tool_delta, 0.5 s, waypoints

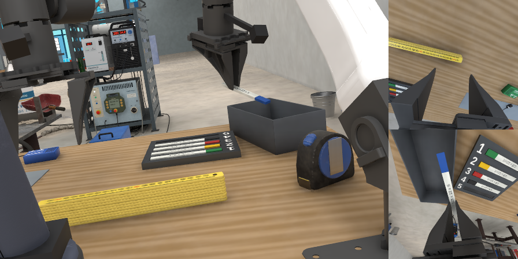R 64 91 754, -7 96 27, -84 8 -53, 11. L -197 96 467, 3 100 -2, -99 3 -12, 75. Camera 203, -3 22 97, 99 14 0

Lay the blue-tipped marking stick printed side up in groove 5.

R440597534509497408495 L500500500500500500500
